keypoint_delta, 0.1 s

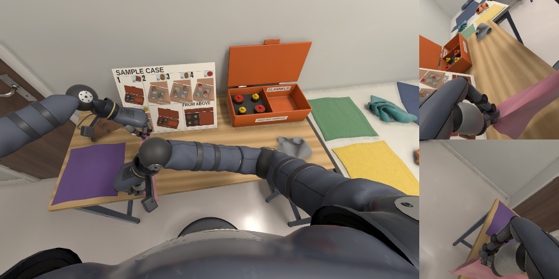R -221 521 136, 0 100 0, -99 0 -15, 0, tips 13 38 125, 23 45 124, 6 49 126, -10 43 56, -22 42 51. L -249 522 341, 0 100 0, -99 0 -15, 0, tips 13 -41 124, 24 -45 124, 6 -48 125, -10 -43 56, -22 -42 51. Base. Head -8 58. Camera 1525, 0 85 53, 100 0 0

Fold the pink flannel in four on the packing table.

R500500500505500501496500499t508543474i493483490m497478485r500500500l500500500 L500500500t508458474i492518490m498520486r499500500l500500500 B500500500
